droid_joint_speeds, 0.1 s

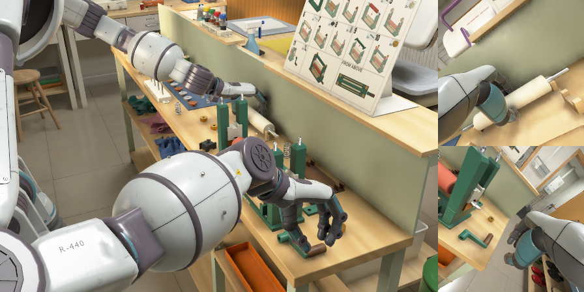R joints -13 63 -4 126 16 -52 41, 495 -430 93, 16 -17 -97, 99 7 15, 25, tips 21 35 153, 30 80 155, 5 80 154. L joints 55 55 -81 100 -8 -45 90, 712 276 32, 37 0 -93, -93 0 -37, 39, tips 22 -29 153, 30 -88 154, 6 -88 154. Torso joints 560. Base. Camera 77 -1001 672, 32 82 -47, 92 -38 -4

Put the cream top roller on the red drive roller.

[-0.02, 0.00, 0.02, 0.01, -0.01, 0.01, 0.01, 0.79, 0.000, 0.000, 0.000, 0.000, 0.000, 0.000, 0.000, 0.000, 0.000, 0.14, 0.14, 0.04, 0.26, 0.26, -0.12, -0.20, 0.79, 0.000, 0.000, 0.000, 0.000, 0.000, 0.000, 0.000, 0.000, 0.000, 0.000, 0.000, 0.000, 0.00]
